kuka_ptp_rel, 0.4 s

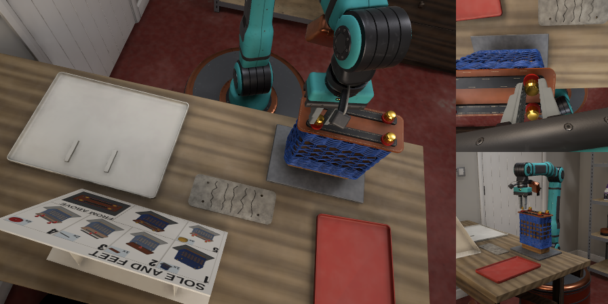R joints -14 -15 104 0 91 -168, 484 105 278, 0 0 -100, 3 -100 0, 21. Base. Camera 823 -96 826, -41 2 -91, -6 100 5

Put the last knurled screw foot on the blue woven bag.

PTP_REL {A1 -0.03, A2 0.02, A3 0.29, A4 0.00, A5 -0.31, A6 0.03}
GRIP(0.0)
